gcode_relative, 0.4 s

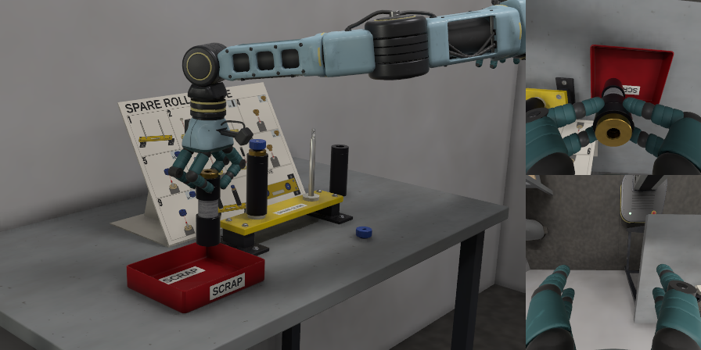R 368 -298 317, 0 0 -100, 0 100 0, 112, tips 19 -66 131, 19 66 131, -19 66 131, -19 -66 131. L 445 623 152, 0 0 -100, -5 100 0, 19, tips 19 18 108, 19 -18 108, -19 -17 108, -19 18 108. Base. Camera -435 1472 523, 64 -72 -27, -74 -67 2

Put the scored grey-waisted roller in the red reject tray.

T2 G91 G1 X-0.9 Y0.5 Z-20.1 A0.0 B0.0 C0.0 S4.4
